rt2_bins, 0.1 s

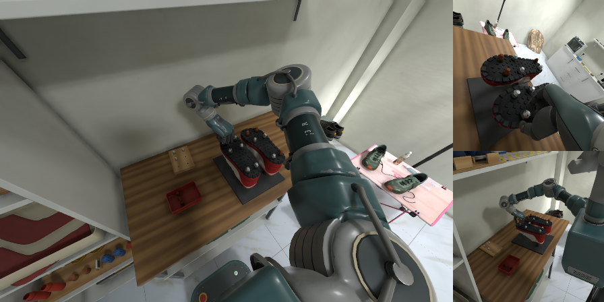R 539 -275 195, 0 0 -100, -80 -60 0, 14, tips 15 26 125, 15 68 125, 7 42 73, -10 41 66, -21 40 59. Base. Head -30 49. Camera 122 -42 679, 56 -33 -76, -50 -87 0

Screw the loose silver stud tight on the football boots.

0 128 127 128 128 129 170 219 128 128 128 128 128 128 128 128 128 128 128 128 128 128 128 128 128 128 128 128
